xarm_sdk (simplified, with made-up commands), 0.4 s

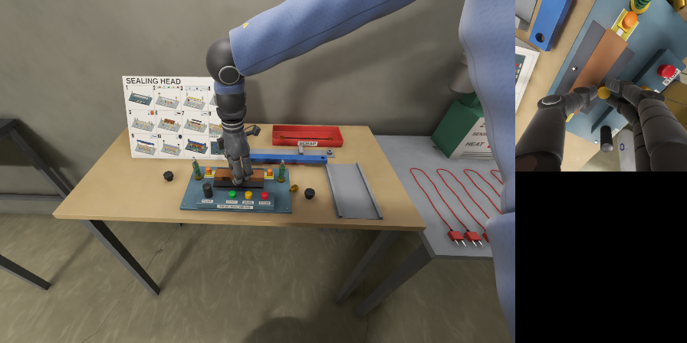R 663 21 63, 0 0 -100, -91 -42 0, 12, tips 0 -17 176, 15 16 178, -15 19 178. Base. Head -4 43. Camera 139 -10 571, 72 -5 -69, -7 -100 0
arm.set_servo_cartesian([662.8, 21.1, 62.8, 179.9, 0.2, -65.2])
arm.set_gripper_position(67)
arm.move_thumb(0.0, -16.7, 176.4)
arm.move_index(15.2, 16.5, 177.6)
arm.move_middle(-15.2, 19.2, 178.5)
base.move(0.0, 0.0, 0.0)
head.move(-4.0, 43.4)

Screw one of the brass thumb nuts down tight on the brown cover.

arm.set_servo_cartesian([661.7, 21.5, 64.1, 179.8, 0.2, -112.1])
arm.set_gripper_position(3)
arm.move_thumb(0.0, -6.3, 172.0)
arm.move_index(15.2, 10.7, 175.3)
arm.move_middle(-15.2, 8.0, 174.9)
base.move(0.0, 0.1, 0.0)
